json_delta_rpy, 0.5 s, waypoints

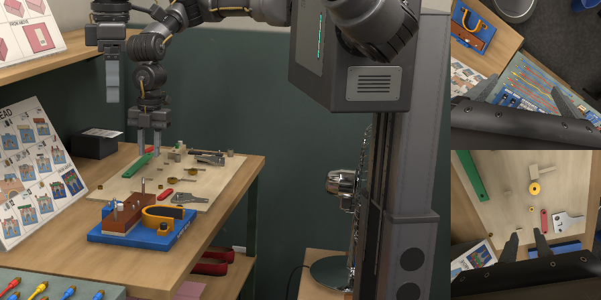R 470 -341 123, 1 3 -100, -92 40 0, 32. L 572 272 422, 0 0 -100, 0 100 0, 110. Base. Camera 580 1498 665, -17 -95 -28, -99 16 3

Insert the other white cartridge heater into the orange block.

{"right": {"position": {"x": -63.2, "y": -190.3, "z": -9.5}, "rotation": {"roll": -0.6, "pitch": 0.4, "yaw": 0.0}}, "left": {"position": {"x": -0.1, "y": 0.4, "z": -0.2}}}
